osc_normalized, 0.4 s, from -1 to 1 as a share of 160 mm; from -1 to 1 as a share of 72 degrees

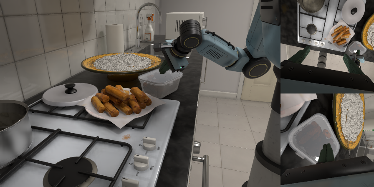R 355 -330 87, 50 -46 -74, 53 -51 68, 0. L 422 14 395, 0 0 -100, 0 -100 0, 110. Camera 203 464 322, 28 -88 -38, -96 -29 -1

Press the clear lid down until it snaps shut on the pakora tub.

[0.019, -0.004, 0.411, -0.059, -0.055, 0.008, 0.27, 0.000, 0.000, 0.000, 0.000, 0.000, 0.000, -1.00]
